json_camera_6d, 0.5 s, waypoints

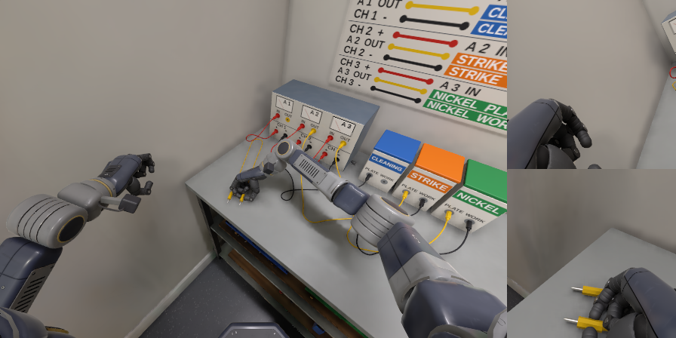R -39 109 710, -20 93 32, -91 -29 28, 0, tips 18 36 106, 19 59 108, 6 43 74, -10 40 66, -22 39 60. L -270 24 537, 14 26 95, 0 96 -26, 10, tips 17 -29 106, 18 -65 108, 7 -44 74, -10 -40 66, -21 -39 60. Base. Head 0 46. Camera 582, 0 -70 -72
{"right": {"position": [-0.039, 0.109, 0.710], "rotation": [-0.357, 0.237, -0.904, -0.913, -0.295, 0.283], "gripper": 0.000, "thumb": [0.018, 0.036, 0.106], "index": [0.019, 0.059, 0.108], "middle": [0.006, 0.043, 0.074], "ring": [-0.010, 0.040, 0.066], "little": [-0.022, 0.039, 0.060]}, "left": {"position": [-0.270, 0.024, 0.537], "rotation": [0.990, -0.041, -0.137, 0.004, 0.964, -0.264], "gripper": 0.010, "thumb": [0.017, -0.029, 0.106], "index": [0.018, -0.065, 0.108], "middle": [0.007, -0.044, 0.074], "ring": [-0.010, -0.040, 0.066], "little": [-0.021, -0.039, 0.060]}, "base": [0.000, 0.000, 0.000], "head": [-0.001, 0.799]}

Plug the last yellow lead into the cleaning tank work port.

{"right": {"position": [-0.040, 0.110, 0.711], "rotation": [-0.358, 0.236, -0.903, -0.912, -0.294, 0.285], "gripper": 0.000, "thumb": [0.018, 0.040, 0.104], "index": [0.020, 0.053, 0.105], "middle": [0.006, 0.043, 0.070], "ring": [-0.010, 0.040, 0.062], "little": [-0.020, 0.039, 0.055]}, "left": {"position": [-0.270, 0.024, 0.537], "rotation": [0.990, -0.041, -0.136, 0.003, 0.964, -0.264], "gripper": 0.010, "thumb": [0.017, -0.029, 0.106], "index": [0.018, -0.065, 0.108], "middle": [0.007, -0.044, 0.074], "ring": [-0.010, -0.040, 0.065], "little": [-0.022, -0.040, 0.059]}, "base": [0.000, 0.000, 0.000], "head": [-0.001, 0.801]}
